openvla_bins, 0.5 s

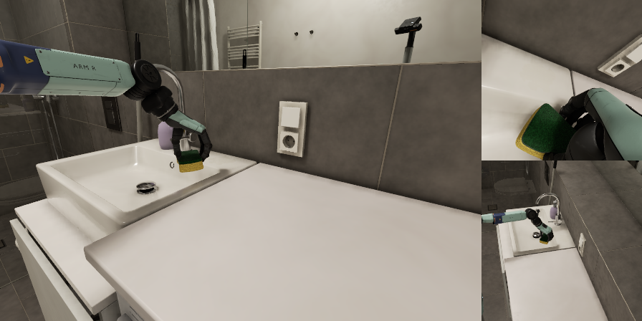R -140 -11 684, 1 95 32, 89 -15 42, 43, tips 17 14 125, 21 74 126, 4 71 126, -13 68 122, -27 68 109. Camera 1171, 0 -95 -32

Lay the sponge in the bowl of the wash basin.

64 162 127 128 99 118 75 128 128 128 128 128 128 128 128 128 128 128 128 128 128 128
